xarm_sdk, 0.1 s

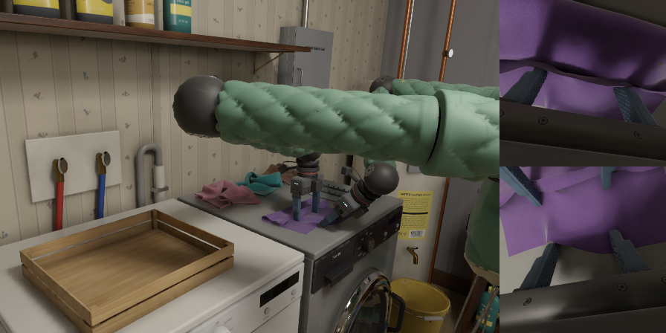R 538 1 17, 64 0 -77, -2 -100 -1, 70. L 624 4 14, -6 0 -100, -3 -100 0, 89. Base. Camera 35 944 449, 64 -72 -26, -74 -67 4
right.set_servo_cartesian([537.7, 0.9, 17.0, -179.3, -39.8, -1.5])
right.set_gripper_position(538)
left.set_servo_cartesian([624.4, 4.1, 13.8, 179.9, 3.3, -1.5])
left.set_gripper_position(685)
base.move(0.0, 0.0, 0.0)

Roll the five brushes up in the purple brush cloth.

right.set_servo_cartesian([538.0, 0.8, 13.9, -178.6, -39.5, -1.9])
left.set_servo_cartesian([625.9, 3.9, 14.1, 179.9, 2.3, -1.5])
